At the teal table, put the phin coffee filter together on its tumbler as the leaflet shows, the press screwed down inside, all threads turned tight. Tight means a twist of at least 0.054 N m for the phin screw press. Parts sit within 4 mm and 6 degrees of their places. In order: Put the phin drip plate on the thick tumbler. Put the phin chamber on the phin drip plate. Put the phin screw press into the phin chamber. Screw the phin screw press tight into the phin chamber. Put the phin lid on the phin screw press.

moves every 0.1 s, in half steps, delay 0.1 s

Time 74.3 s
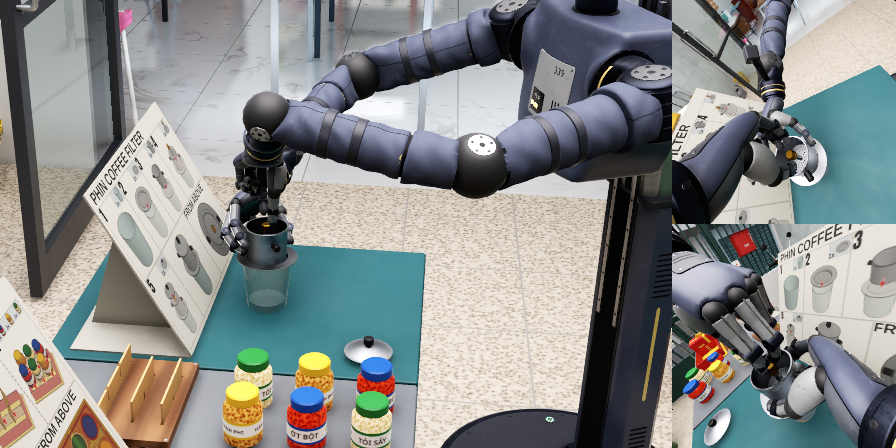C525 R478700664537548421409500458065t514507624i524587626m506586626r490543556l478542551e516667784 L481685661501600497519497402025t515473624i524433625m506433625r490460566l478461559e557649625

Rt501488500i500513500m500512500r500499502l500499501 L547500455502490501500
Rt501490500i500510500m500509500r500498506l501498505 L554506450501488498500
R500496504t501494500i500504500r500498504l500499504 L554512450501486498500
R491486520t501500500r500498506l500500504 L553524452502486501500
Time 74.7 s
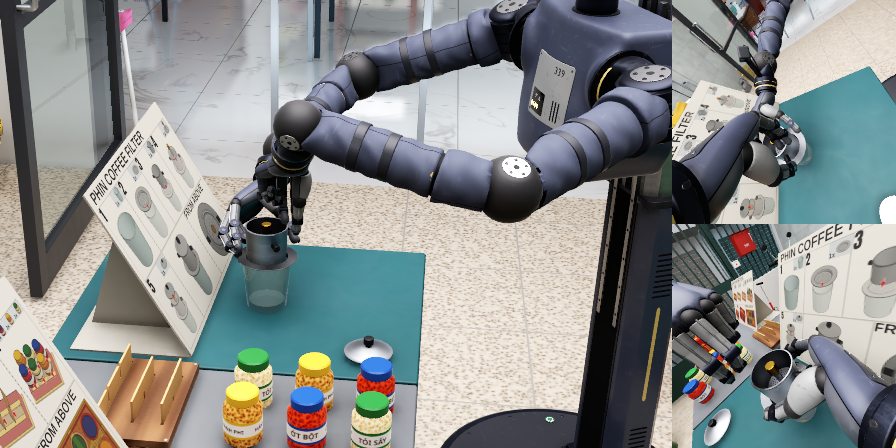C525 R478700663537548421409500458086t514496624i524598626m506596626r490542559l478540554e516667784 L491685651501600498527497404025t515473624i524433625m506433625r490460566l478461559e567652611

R483476538r500499505l501499504 L552536454502486501500
R480472546r500499505l501499504 L549544455501488498500
R478468547r500500502 L548546456501488498500
R478460547r500500501 L547548458502486501500
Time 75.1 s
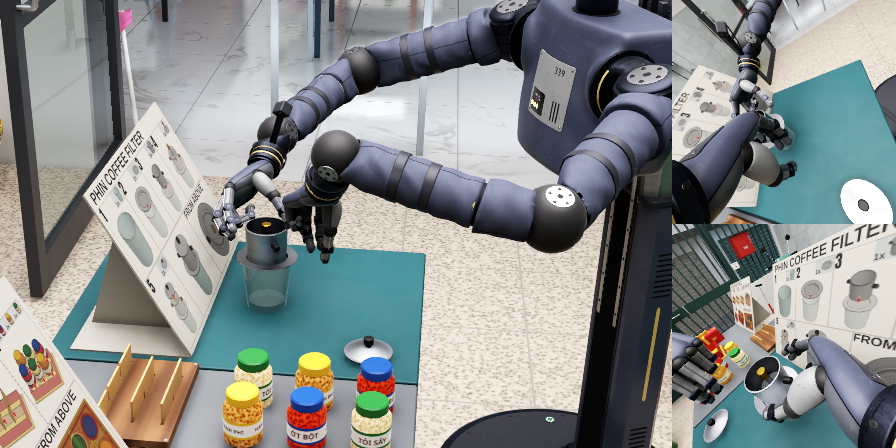C525 R475695671537548421409500458085t515497624i524596626m506596626r490540565l479539559e517666789 L502693641501600499536498407025t515473624i524433625m506433625r490460566l478461559e581658600

R479452545 L546546457502486501500
R478438550 L545544459500488500500e561506470
R475426555 L543542462500488500500e556504475
R473422558i500500499 L538538466500490500500
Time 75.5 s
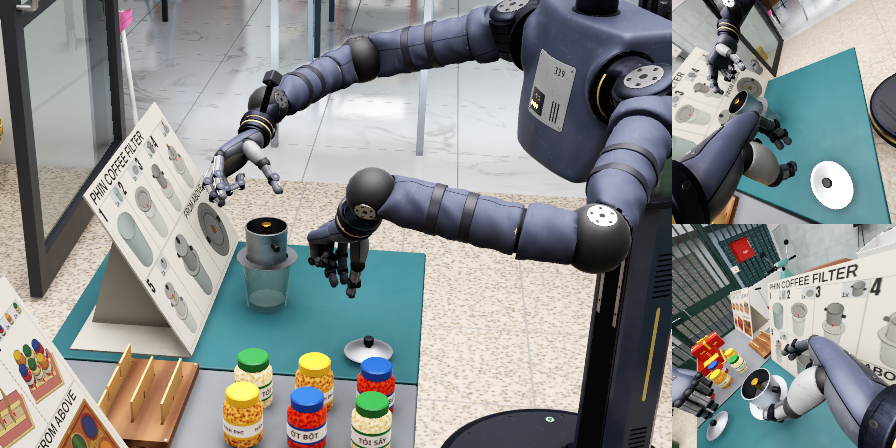C525 R469682683537548421409500458085t515497624i524596626m506596626r490540566l479539559e518661799 L513704631500600499547499412025t515473624i524433625m506433625r490460566l478461559e598662591

R475424555 L533532471500490500500
R478434547 L527526474502492501500
R483446538 L524522479502494501500
R486460529 L519518483500496500500
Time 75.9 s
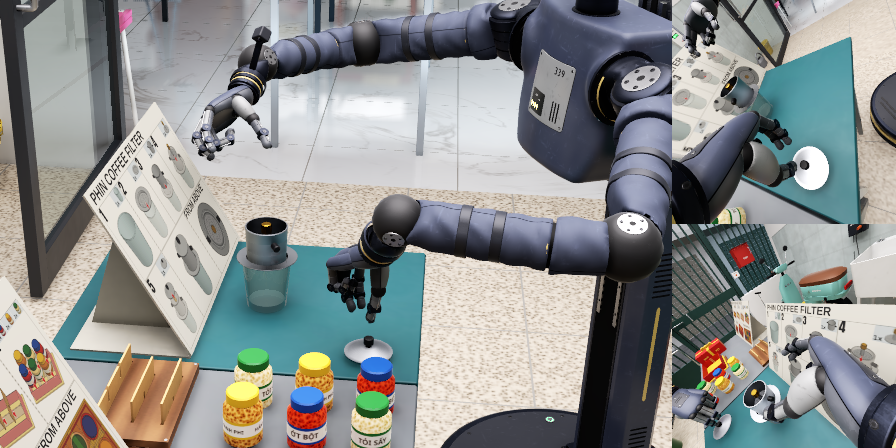C525 R465668693537548421409500458085t515497624i524596625m506596626r490540566l479539559e519656803 L519710625500600500551500414026t515473624i524433625m506433625r490460566l478461559e605663589

R491472520 L513514489500496500500
R496486511 L506508494
R498496503
hold
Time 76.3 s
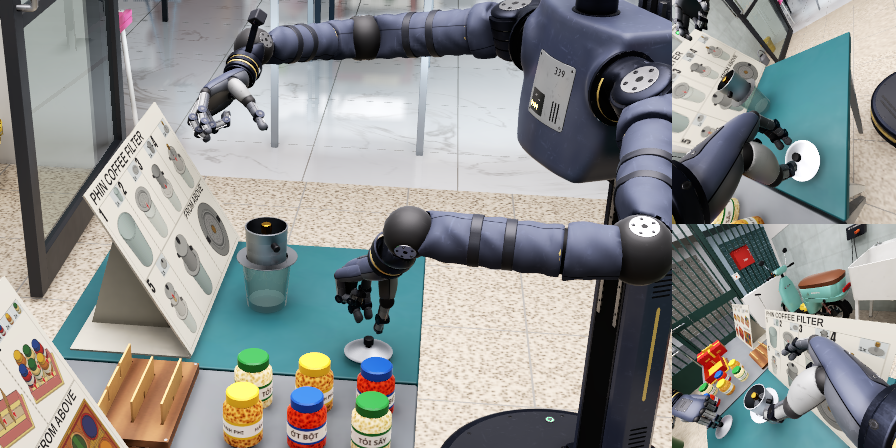C525 R463663697537548421409500458085t515497624i524596625m506596626r490540566l479539559e519654805 L521712623500600500553500416026t515473624i524433625m506433625r490460566l478461559e609663588

hold
hold
L500512500
L500526500t500496500i500503500m500503500
L500532500t500495500i500504500m500504500
